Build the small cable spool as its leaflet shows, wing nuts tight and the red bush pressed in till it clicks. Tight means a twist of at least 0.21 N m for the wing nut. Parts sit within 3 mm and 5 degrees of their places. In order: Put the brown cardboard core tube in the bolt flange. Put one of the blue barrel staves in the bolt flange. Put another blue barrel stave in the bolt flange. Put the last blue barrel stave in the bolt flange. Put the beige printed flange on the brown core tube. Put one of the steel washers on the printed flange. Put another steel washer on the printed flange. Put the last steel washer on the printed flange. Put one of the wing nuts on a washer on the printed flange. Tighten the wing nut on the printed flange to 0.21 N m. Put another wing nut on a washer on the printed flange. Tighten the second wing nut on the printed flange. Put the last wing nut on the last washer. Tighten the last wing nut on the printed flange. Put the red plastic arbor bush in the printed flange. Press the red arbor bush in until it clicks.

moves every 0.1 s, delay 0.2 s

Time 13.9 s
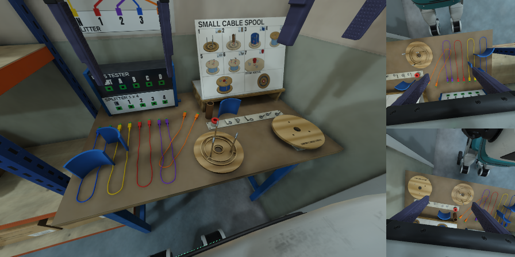C546 R551512312500600500404500473128e602477266 L469531317500600500404500472128e427477256

hold
R500498500 L500498500
R500492500e500492500 L500492500e500492500
R500485500e501484500 L500485500e500484500
R500480500e500479500 L500479500e500479500
R500475500e498478500 L500475500e501479500
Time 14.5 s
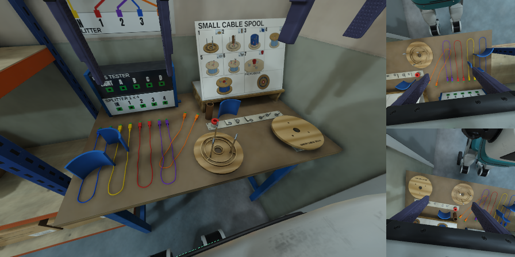C546 R551512312500600500404500472128e602477266 L469531317500600500404500472128e427477256

R500475500e498478500 L500476500e501479500
R500478500e499479500 L500478500e501480500
R500480500e500480500 L500480500e500480500
R500481500e500480500 L500481500e500480500
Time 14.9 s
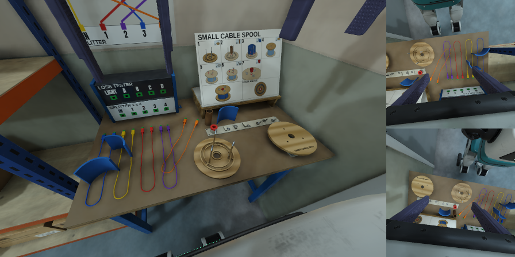C546 R551511312500600500404500472128e601476266 L469529317500600500404500472128e428477256

R500480500e500480500 L500480500e500480500
R500480500e500480500 L500480500e500480500
R500481500e500480500 L500481500e500480500
R500481500e501481500 L500482500e499480500
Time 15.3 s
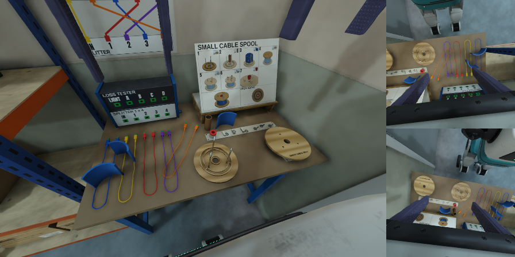C546 R551511312500600500404500472128e601476266 L469529317500600500404500472128e428477256

R500484500e502481500 L500484500e498480500
R500491500e503487500 L500490500e498485500
L500497500
hold
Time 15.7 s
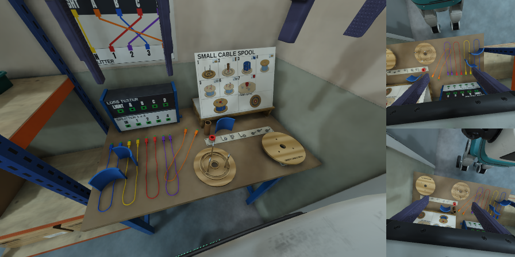C546 R551512312500600500404500473128e602477266 L469531317500600500404500472128e427477256

hold
hold
hold
B499500504
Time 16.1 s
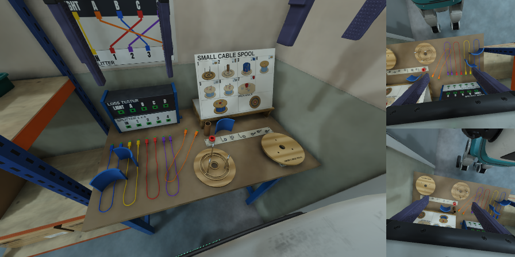C546 R551513312500600500404500472128e602477266 L469531317500600500404500472128e427477256

B496500516
B492500534
R499499499 B488499549
R498499499 L498500499 B486499557
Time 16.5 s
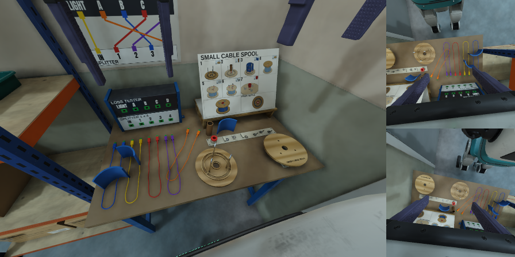C546 R551513312500600500404500472128e601477266 L469531317500600500404500472128e427477256

B486499557
B488500550
B492500536
B496500518
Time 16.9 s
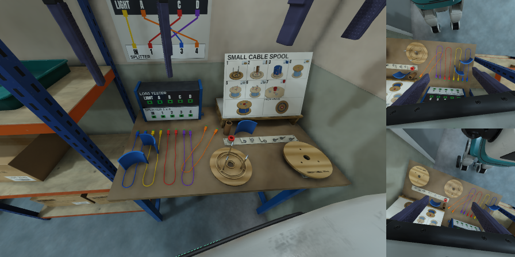C546 R551512312500600500404500472128e602477267 L469531317500600500404500472128e427477256

L501500501
R502501501 L502500501
hold
hold
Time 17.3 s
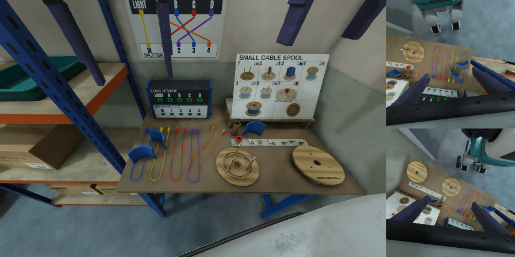C546 R551513312500600500404500472128e602477266 L469531317500600500404500472128e427477256

hold
hold
R502500501500501501500
R505500503501503501500
R509500505501505502500
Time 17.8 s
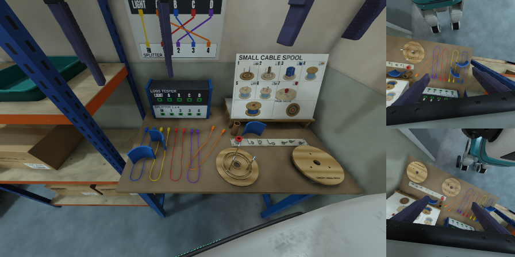C546 R551513312499600500404499473128e602477266 L469531317500600500404500472128e427477256

R512501506501507503500e508503493
R515501507502509503500e509503490
R518501508502510504500e512506490
R521502509502512505500e514509490
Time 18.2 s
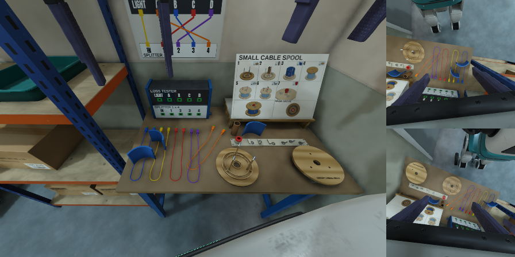C546 R556513315496600502402496483128e605478264 L469531317500600500404500472128e427477256

R525504511502513506500e516510489
R527506511502514507500e517512488
R529508511502515507500e518515487
R531511512502516508500e519517488
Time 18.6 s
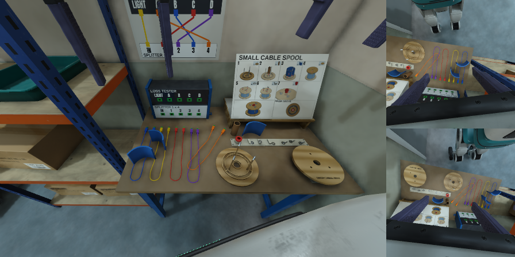C546 R567515319487599507401486503128e612483259 L469531317500600500404500472128e427477256

R532514513501517509500e519519488
R532517512500517509500e519521489
R531521512500517510500e519524491
R530526513499517510500e518527492
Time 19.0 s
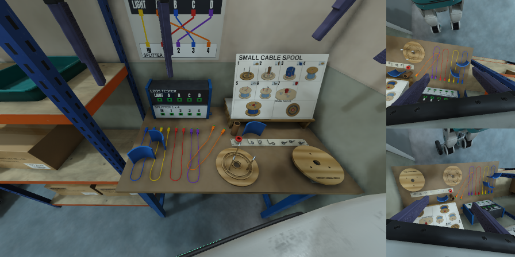C546 R581521325475596513408473527128e621492254 L469531317500600500404500472128e427477256

R528530514498517511500e517529495
R523534515497516511500e515530497
R518538515496514511500e513531501
R512541516495513510500e511531504
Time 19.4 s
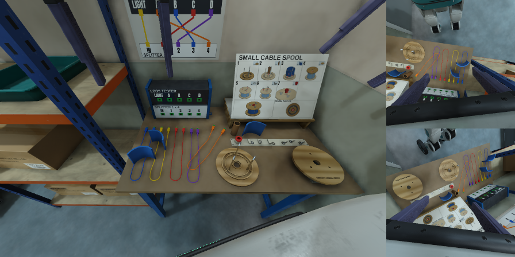C546 R593534331463591518424459550128e629505252 L469531317500600500404500472128e427477256

R506544517494512510500e509531507
R499546517494511509500e507532511
R491546518494509508500e505534512
R484546518493507507500e501529518
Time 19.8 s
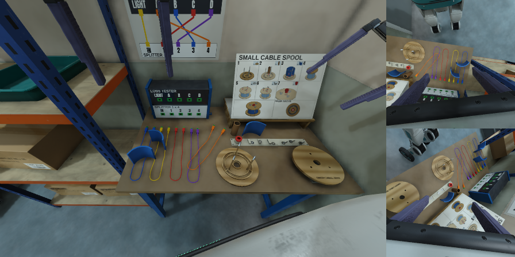C546 R596553338451585519442453567128e633520255 L469531317500600500404500472128e427477256

R478545518493506506500e499526521
R473543518493504505500e497525523
R467538516495500504500
R463535511496494502500e491521529
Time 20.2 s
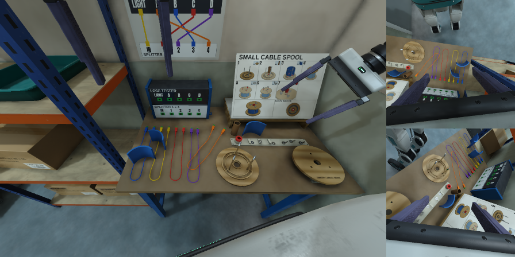C546 R586573346444582514453455576128e633532264 L469531317500600500404500472128e427477256

R460530508497489500500e487515531 Le499499500
R460525507498487498500e485508533
R459521507500485496500e482504535
R462518505501485494500e482499531
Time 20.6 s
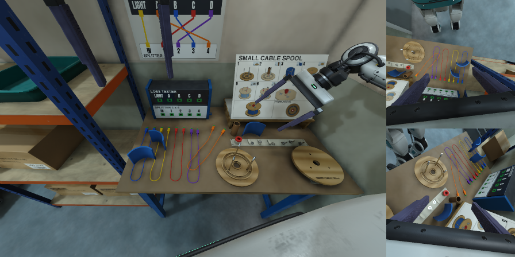C546 R570587351442582502444459572128e627540277 L469531317500600500404500472128e427478256

R469514504501487493500e482494528
R474511505502487492500e481491527
R478508506503487491500e480487525 Le500500499
R482505506503489490500e480484521
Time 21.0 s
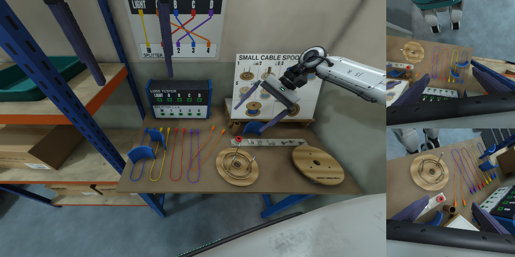C546 R555593353452587491425465556128e618537291 L469531317500600500404500472128e427477256

R488502507504490489500e481481518
R492501508504490489500e481482516
R496498509505491489500e482482514
R500496509505493489500e484478510
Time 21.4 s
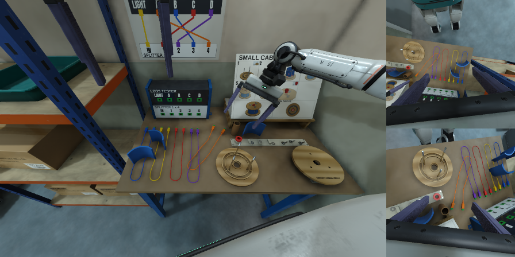C546 R549595356469594489412476541128e609530299 L469531317500600500404500472128e427477256

R503495509505494490500e485478508
R504494510504495490500e486482506
R505493509504495491500e488485505
R506492509504496492500e489483503
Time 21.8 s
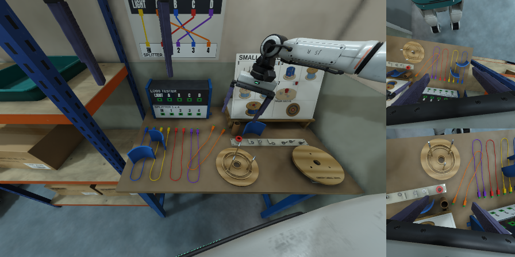C546 R550593360485599494406488531128e603521303 L469531317500600500404500472128e427477256

R507492508503497493500e491485501
R506493506503498494500e493489501
R505495505502499495500e495492500
R504496504502499496500e496495501
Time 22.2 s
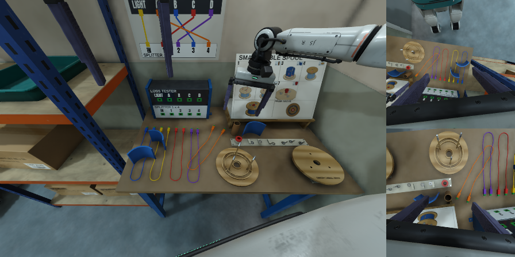C546 R553589364496600498403497525128e599515304 L469531317500600500404500472128e427477256

Re497496501
R500499500
hold
hold
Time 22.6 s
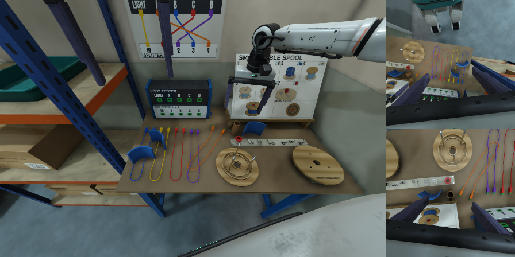C546 R554588365500600500403500524128e597513304 L469531317500600500404500472128e427477256

R500510500500500500460
R500521500500500500460
R500531500500500500460
R500534501
R500530500500500500460
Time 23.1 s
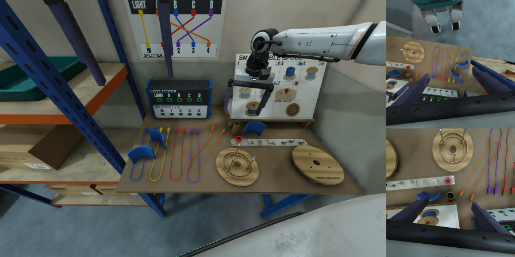C546 R554594365500600500403500524128e598516305 L469531317500600500404500472128e427477256

R500521500500500500460
R500511500501500500468
hold
hold
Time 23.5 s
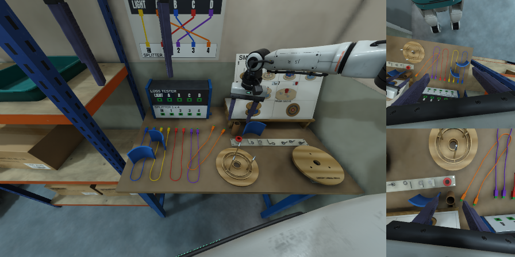C546 R554606365500600500403500524051e597520306 L469531317500600500404500472128e427477256

hold
R500509500
R500518500
R500520499499500500500e499512503
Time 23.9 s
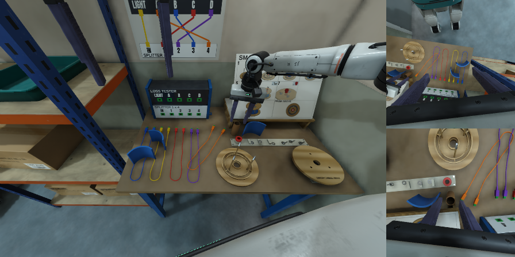C546 R554607365500600501403500524050e597521307 L469531317500600500404500472128e427477256

R500518500e500512502
R500512500
R500505500
hold
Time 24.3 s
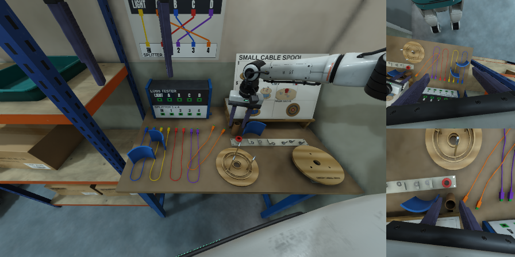C546 R554615365500600499403500524050e597525308 L469531317500600500404500472128e427477256

hold
R500500500500500500460
R500500500500500500460
R500500500500500500460
hold
R500500500500500500460
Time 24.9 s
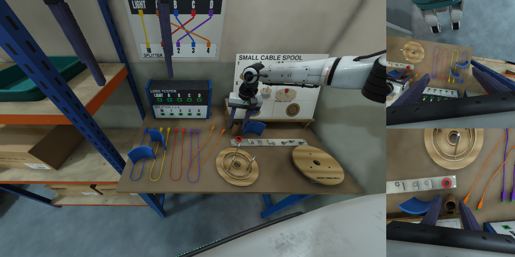C546 R554616365500600500403500524049e597525308 L469531317500600500404500472128e427477256

hold
hold
hold
R500486500
R500471500
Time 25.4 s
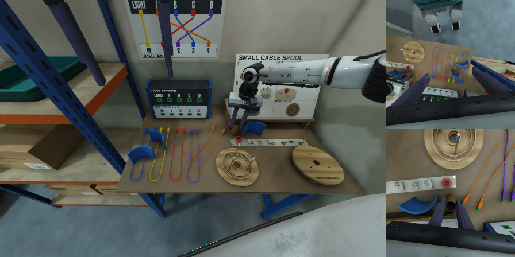C546 R554616365500600500403500524030e597525308 L469531317500600500404500472128e427477256

R500458500
R500451497
R498450489500503500500
R497454480500506500500e510480487
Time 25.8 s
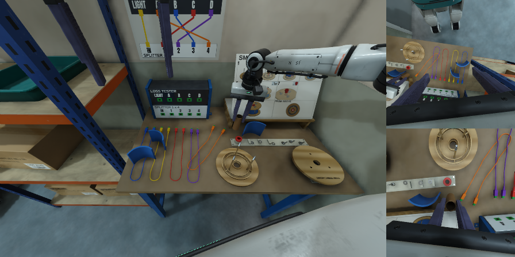C546 R554599364500600500403500524030e599519305 L469531317500600500404500472128e427477256

R495465467499509500500e514483484
R494477456499511500500e518490482
R493488450499513500500e520496482
R492496448498514500500e518500484
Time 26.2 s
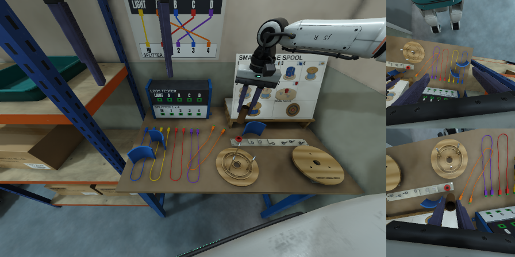C546 R551582351500600501407500537030e606512298 L469531317500600500404500472128e427477256

R491500447498514500500e516501485
R492503448499514500500e514502486
R493515455499512500500e512505490
R495530466498510501500e507510496
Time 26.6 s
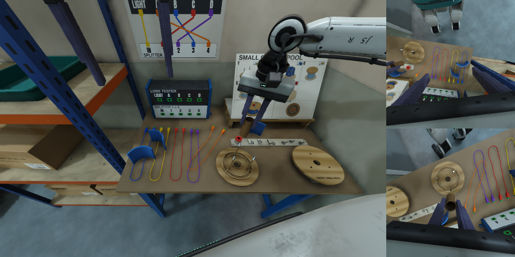C546 R548582328500600501417500556030e614513291 L469531317500600500404500472128e427477256

R497543481e502513502
R498548494e501518506
R499541499500500500500e501520507
R500530500
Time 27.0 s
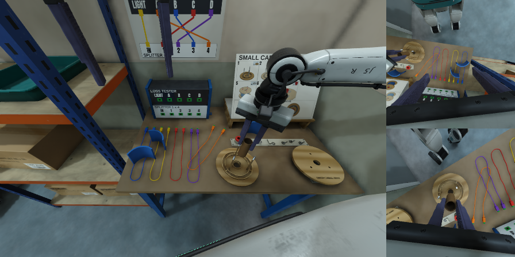C546 R546598318500600499422501563030e615518291 L469531317500600500404500472128e427477256

R500516500
hold
hold
hold
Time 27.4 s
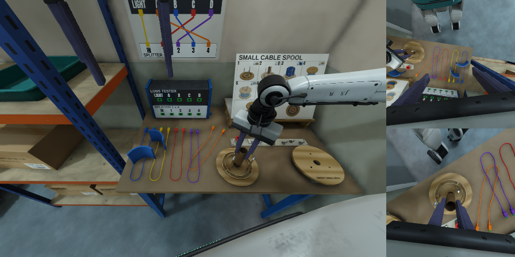C546 R546607318500600499422500563030e615522293 L469531317500600500404500472128e427477256

hold
R500506500
R500512500
R500512500
R501509500
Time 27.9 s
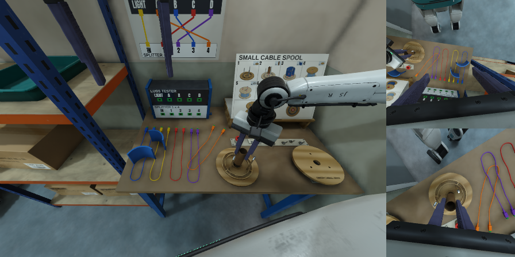C546 R546609318500600499422501563030e614523293 L469531317500600500404500472128e427477256

R500507500
R500507499
hold
R500501500
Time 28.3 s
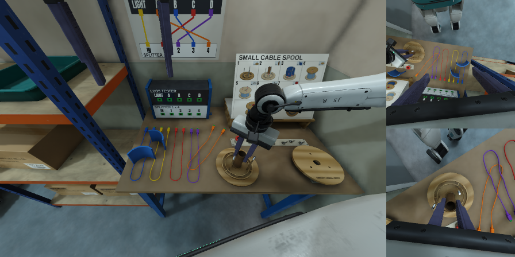C546 R546613318500600499422500563030e614524294 L469531317500600500404500472128e427477256

hold
hold
R500500500500500500513
hold
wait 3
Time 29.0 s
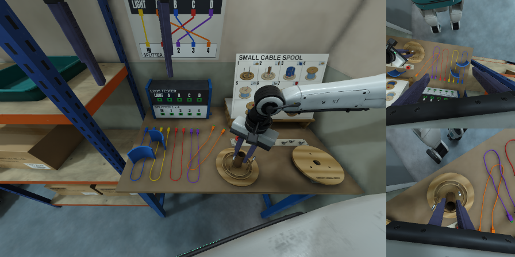C546 R546613318500600499422500563030e614524294 L469531317500600500404500472128e427477256

hold
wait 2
R500488500 L490500494
R501475501 L478500486
R501463503500501500500 L467499479
